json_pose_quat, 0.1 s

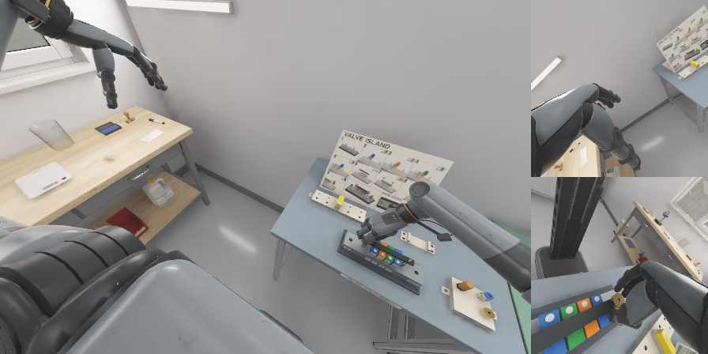R 541 -149 106, 1 0 -100, -59 81 0, 33, tips 17 22 124, 26 71 125, 6 71 124, -13 40 66. L 330 507 553, 0 0 -100, -100 0 0, 96, tips 17 13 122, 29 -106 123, 6 -107 125, -18 -107 121. Base. Camera 119 39 720, 58 35 -73, 51 -86 0
{"right": {"position": [0.541, -0.149, 0.106], "rotation": [0.005, -0.309, 0.951, 0.001], "gripper": 0.033, "thumb": [0.017, 0.022, 0.124], "index": [0.026, 0.071, 0.125], "middle": [0.006, 0.071, 0.124], "ring": [-0.013, 0.040, 0.066]}, "left": {"position": [0.330, 0.507, 0.553], "rotation": [0.000, -0.707, 0.707, 0.000], "gripper": 0.096, "thumb": [0.017, 0.013, 0.122], "index": [0.029, -0.106, 0.123], "middle": [0.006, -0.107, 0.125], "ring": [-0.018, -0.107, 0.121]}, "base": [0.000, 0.000, 0.000]}

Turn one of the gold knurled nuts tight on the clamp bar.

{"right": {"position": [0.541, -0.147, 0.106], "rotation": [0.006, -0.496, 0.868, -0.002], "thumb": [0.017, 0.022, 0.123], "index": [0.025, 0.071, 0.125]}, "left": {"position": [0.330, 0.509, 0.553]}, "base": [0.000, 0.000, 0.001]}
